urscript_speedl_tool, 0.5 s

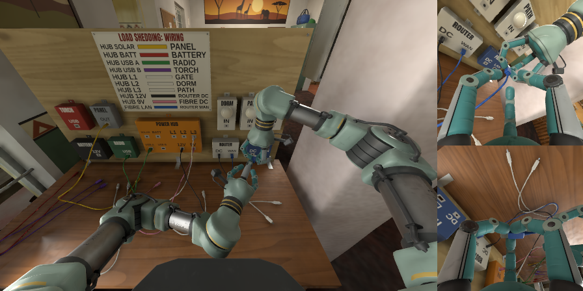R 148 389 433, -3 100 -1, -81 -3 -59, 11, tips 0 -9 131, 10 3 129, -17 11 132. L 103 368 368, 42 -1 91, 15 -99 -8, 32, tips 0 24 146, 21 -12 146, -21 -12 147. Base. Head 0 36. Camera 609, 0 59 81, 100 0 0

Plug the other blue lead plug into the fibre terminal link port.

speedl(in_tool([-0.001, 0.001, 0.001, 0.00, 0.00, 0.00]), a=5) # right
rq_move(255) # right
set_thumb([0.000, 0.000, 0.000]) # right
set_index([0.000, 0.000, 0.000]) # right
set_middle([0.000, 0.000, 0.000]) # right
speedl(in_tool([-0.007, -0.010, 0.014, 0.00, 0.02, 0.00]), a=5) # left
rq_move(212) # left
set_thumb([0.000, -0.009, 0.000]) # left
set_index([-0.008, 0.004, 0.000]) # left
set_middle([0.008, 0.006, 0.000]) # left
set_base([0.000, 0.000, 0.000])
set_head([0.00, 0.00])
